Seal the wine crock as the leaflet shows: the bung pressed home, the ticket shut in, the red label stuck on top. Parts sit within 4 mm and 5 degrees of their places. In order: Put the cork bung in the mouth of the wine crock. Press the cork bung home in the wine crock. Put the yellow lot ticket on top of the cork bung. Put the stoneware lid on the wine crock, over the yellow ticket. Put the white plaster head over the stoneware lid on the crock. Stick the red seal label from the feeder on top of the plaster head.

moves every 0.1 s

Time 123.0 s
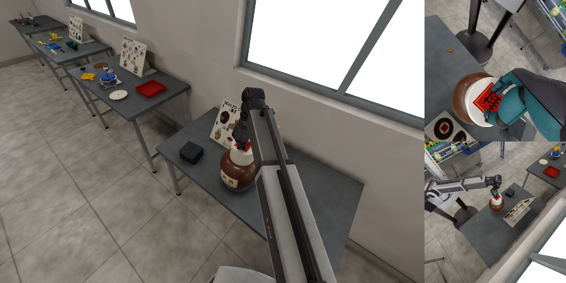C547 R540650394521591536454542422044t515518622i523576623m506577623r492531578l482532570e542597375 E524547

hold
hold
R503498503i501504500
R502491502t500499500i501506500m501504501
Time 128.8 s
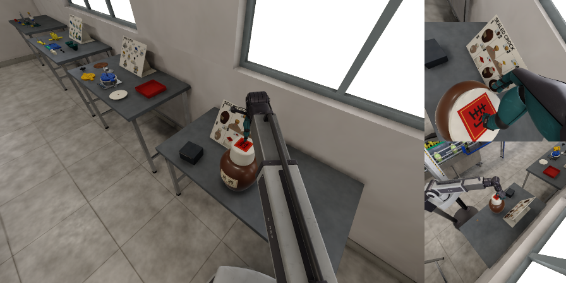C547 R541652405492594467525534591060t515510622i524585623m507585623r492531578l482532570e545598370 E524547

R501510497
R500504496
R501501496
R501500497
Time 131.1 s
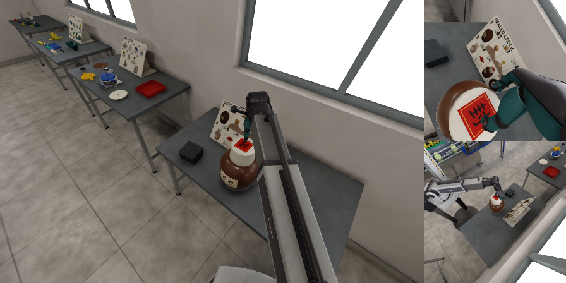C547 R542649404492594467525534591066t515506622i523587623m506586623r492531578l482532570e545598369 E524547

R503474498i500502500m500502500
R503473489502500500500t500497500i500504499m500505500
R504473478505500499500t500493500i500507499m500508500
R505472469508500498500t500491500i500509498m500510500
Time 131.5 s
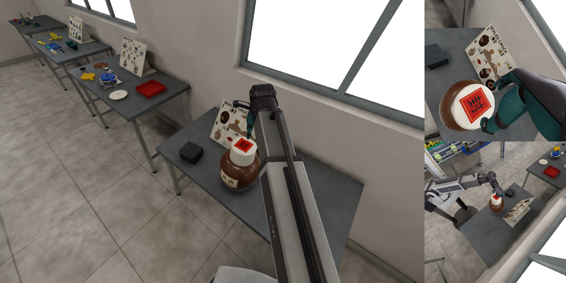C547 R543637397493596473525528593078t514501622i523593622m506594623r492531578l482532570e545588362 E524547

R505473465509500497500t500489500i500510497m500511500
R506475464508500497500t501490500i500509498m500509500
R505477466508500498500m500506500
R504484477505499499500
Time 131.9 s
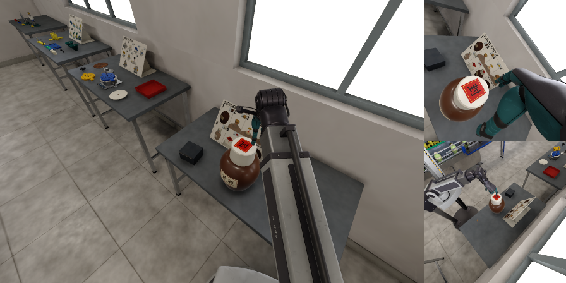C547 R545626383496599487526514596093t515490622i523603619m506605623r492531578l482532570e545582340 E524547

R503494491
R502499500500500500500
hold
hold
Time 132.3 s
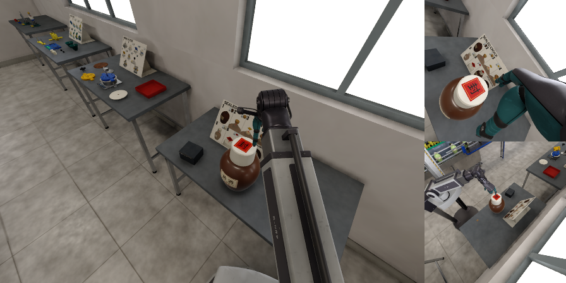C547 R545625382497599487526513596093t515490622i524604619m506605623r492531578l482532570e545581337 E524547

hold
hold
hold
hold
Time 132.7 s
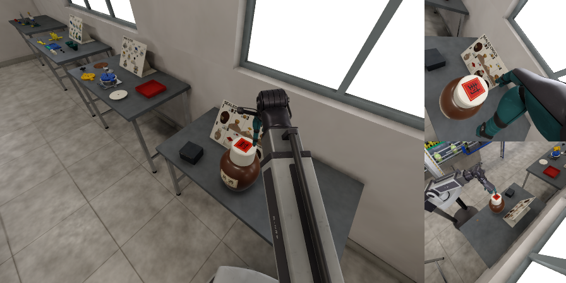C547 R545625382497599487526513596093t515490622i524604619m506605623r492531578l482532570e545581337 E524547

hold
hold
hold
hold
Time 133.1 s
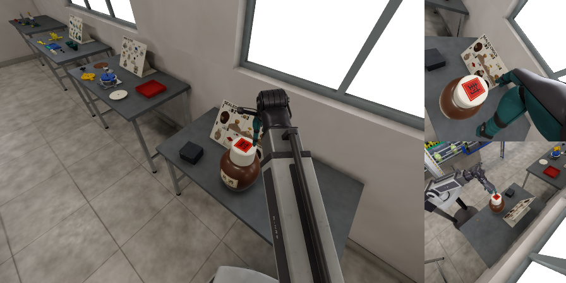C547 R545625382497599487526513596093t515490622i524604619m506605623r492531578l482532570e545581337 E524547

done
